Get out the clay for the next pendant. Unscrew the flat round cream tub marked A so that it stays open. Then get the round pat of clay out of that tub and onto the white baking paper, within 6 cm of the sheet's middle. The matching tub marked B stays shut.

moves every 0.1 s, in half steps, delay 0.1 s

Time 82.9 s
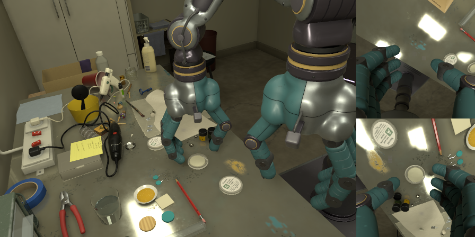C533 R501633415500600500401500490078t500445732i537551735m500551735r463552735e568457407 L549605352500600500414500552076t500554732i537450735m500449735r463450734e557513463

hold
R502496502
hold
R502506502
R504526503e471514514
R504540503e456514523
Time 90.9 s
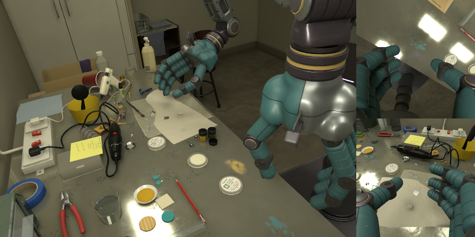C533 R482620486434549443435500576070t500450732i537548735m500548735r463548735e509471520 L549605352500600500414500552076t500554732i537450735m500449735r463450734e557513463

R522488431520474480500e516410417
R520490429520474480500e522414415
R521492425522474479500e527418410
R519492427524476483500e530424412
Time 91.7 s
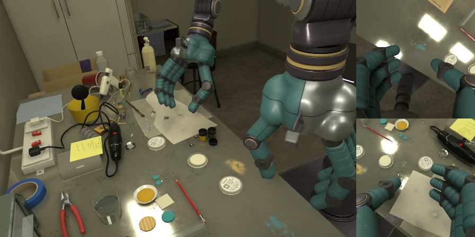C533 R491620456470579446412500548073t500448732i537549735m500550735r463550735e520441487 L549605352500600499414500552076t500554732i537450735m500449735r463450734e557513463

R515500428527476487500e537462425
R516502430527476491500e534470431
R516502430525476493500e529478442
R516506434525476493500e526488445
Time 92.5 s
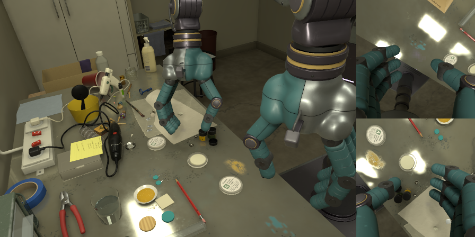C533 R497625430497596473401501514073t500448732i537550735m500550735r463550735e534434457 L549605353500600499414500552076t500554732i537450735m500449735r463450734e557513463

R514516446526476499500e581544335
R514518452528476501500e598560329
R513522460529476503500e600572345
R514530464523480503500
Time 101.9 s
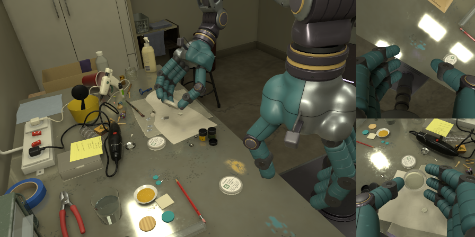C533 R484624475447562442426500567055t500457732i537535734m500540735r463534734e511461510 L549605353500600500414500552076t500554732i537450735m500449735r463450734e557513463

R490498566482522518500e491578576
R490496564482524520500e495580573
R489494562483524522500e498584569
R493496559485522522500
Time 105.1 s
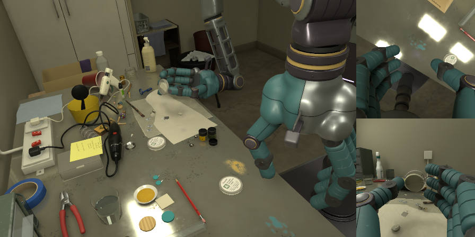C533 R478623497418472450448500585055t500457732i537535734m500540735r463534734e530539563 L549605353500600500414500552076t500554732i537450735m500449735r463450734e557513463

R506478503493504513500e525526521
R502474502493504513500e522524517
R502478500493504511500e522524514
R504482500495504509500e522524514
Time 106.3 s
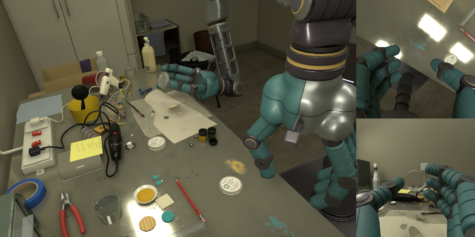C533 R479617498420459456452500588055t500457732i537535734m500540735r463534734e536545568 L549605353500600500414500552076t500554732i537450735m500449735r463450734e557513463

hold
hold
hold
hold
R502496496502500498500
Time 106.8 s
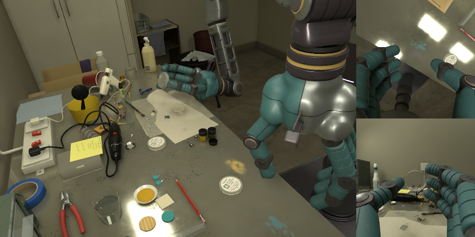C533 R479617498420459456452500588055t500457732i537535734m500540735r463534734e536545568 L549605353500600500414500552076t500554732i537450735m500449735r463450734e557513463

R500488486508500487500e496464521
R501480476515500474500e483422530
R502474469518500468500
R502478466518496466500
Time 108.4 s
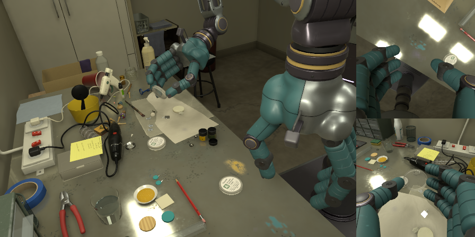C533 R475613473442545432424500565055t500457732i537535734m500540735r463534734e520463553 L549605353500600499414500552076t500554732i537450735m500449735r463450734e557513463

R492494465528482479500e501412425
R492498465528482479500
R490498465528480481500
R490500465528480483500
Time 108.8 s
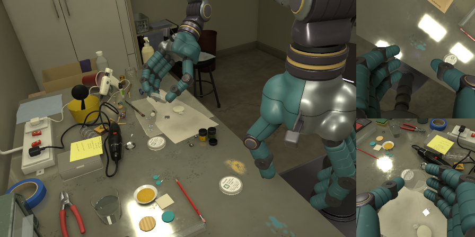C533 R473614466459565436416501554055t500457732i537535734m500540735r463534734e521447539 L549605352500600499414500552076t500554732i537450735m500449735r463450734e557513463

R492502465530482484500
R492504465530482484500
R494506464531482486500e499476438
R490508469531482488500e494482418
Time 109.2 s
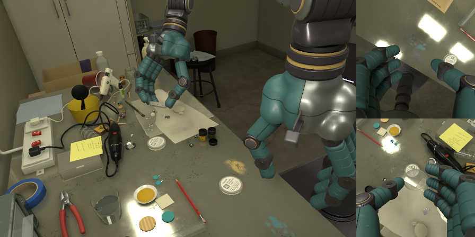C533 R472616460474579444410501544055t500457732i537535734m500540735r463534734e522441531 L549605353500600499414500552076t500554732i537450735m500449735r463450734e557513463

R492508469529484490500
R490508471527486491500
R495510472525486493500e496496366
R495512472525486493500e501502361
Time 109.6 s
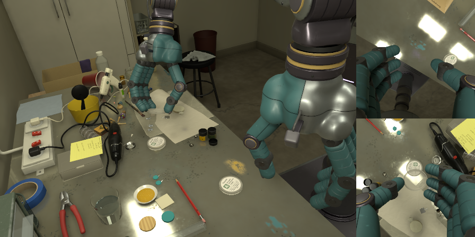C533 R470619455487591460405501532055t500457732i537535734m500540735r463534734e521436506 L549605353500600499414500552076t500554732i537450735m500449735r463450734e557513463

R499514474525486493500e506510350
R499516474527486493500
R501518472530484494500
R501522472532482496500
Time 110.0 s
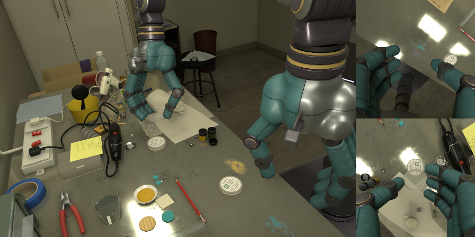C533 R468623450496597475402501521055t500457732i537535734m500540735r463534734e524439475 L549605353500600499414500552076t500554732i537450735m500449735r463450734e557513463

R501526472534482496500e548564311
R501532474532482496500e553582318
R501540472528486499500e551596341
R501548478520490500500e540592382
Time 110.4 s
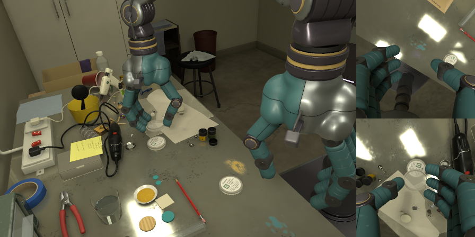C533 R467630446501600495400501510055t500457732i537535734m500540735r463534734e533452442 L549605352500600499414500552076t500554732i537450735m500449735r463450734e557513464

R504554481e523586423
R503548492e511566456
R506536497e505546475
R504518500
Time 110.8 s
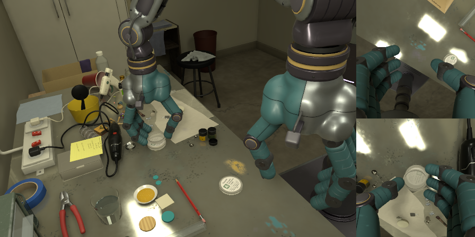C533 R467640443501600500400501507055t500457732i537535734m500540735r463534734e537466431 L549605352500600500414500552076t500554732i537450735m500449735r463450734e557513463

R504506500500500502500
hold
hold
hold
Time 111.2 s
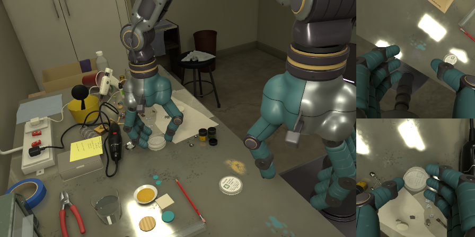C533 R467641443500600500400500507055t500457732i537535734m500540735r463534734e537467430 L549605352500600500414500552076t500554732i537450735m500449735r463450734e557513463

Rt500502500m500497499
Rt500501500m500500501
Rt500499500i500501500m500501500r500501500
Rt500498500i500502500m500502500r500502500
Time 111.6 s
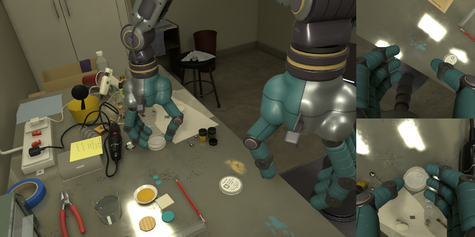C533 R467641443500600500400500507057t500456732i537535734m500541735r463535734e537467430 L549605352500600500414500552076t500554732i537450735m500449735r463450734e557513463

Rt500497500i500503500m500502500r500503500
Rt500497500i500504500m500503500r500504500
Rt500492500i500512501m500508500r500512501
Rt500487500i500517501m500513500r500517501
Rt500489500i500515500r500515500
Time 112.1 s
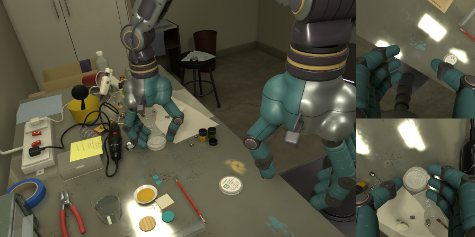C533 R467641443501600500400501507072t500449732i537546735m500549735r463546735e537467430 L549605352500600500414500552076t500554732i537450735m500449735r463450734e557513463

Rt500493500i500509500m500507499
Rr500504500
Rt500499500
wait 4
R502490502
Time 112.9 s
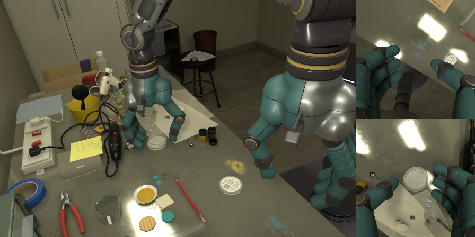C533 R467641443501600500400501507085t500442732i537555735m500556734r463555735e537467430 L549605352500600500414500552076t500554732i537450735m500449735r463450734e557513463

R502478502
R504454502
R504424503498498500500
R509406509498496500500
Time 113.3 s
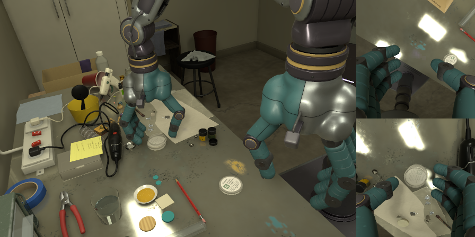C533 R467635443500600500400500507085t500442732i537555735m500556734r463555735e538463430 L549605352500600500414500552076t500554732i537450735m500449735r463450734e557513463

R514400518498494500500e520424518
R524406529498494498500
R527412541498494498500
R534422550
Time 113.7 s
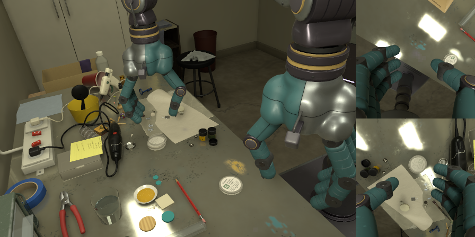C533 R471614449498600497400498503085t500442732i537555735m500556734r463555735e544441436 L549605352500600500414500552076t500554732i537450735m500449735r463450734e557513463

R541430558500496496500
R534450550500496496500
R519474528
hold
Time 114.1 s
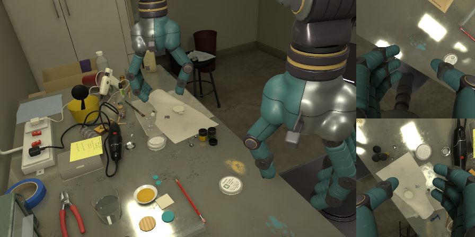C533 R477603458498600495400498500085t500442732i537555735m500556734r463555735e547430442 L549605353500600500414500552076t500554732i537450735m500449735r463450734e557513463

hold
R502498498
Re496508498
hold
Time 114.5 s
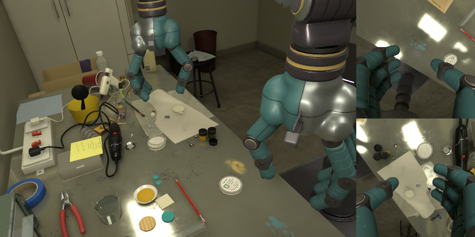C533 R477604458500600496400500500085t500442732i537555735m500556734r463555735e547431442 L548605352500600500414500552076t500554732i537450735m500449735r463450734e557513463

hold
R502496500
hold
hold
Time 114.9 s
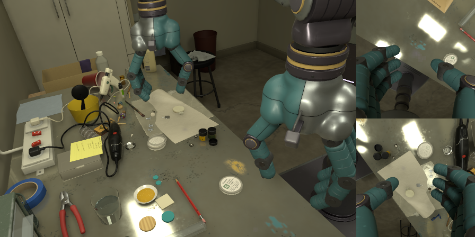C533 R477603458500600496400500500085t500442732i537555735m500556734r463555735e547430442 L549605352500600500414500552076t500554732i537450735m500449735r463450734e557513463

hold
hold
hold
hold
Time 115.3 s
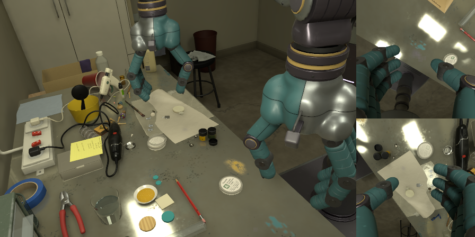C533 R477603458500600496400500500085t500442732i537555735m500556734r463555735e547430442 L549605352500600500414500552076t500554732i537450735m500449735r463450734e557513463

done
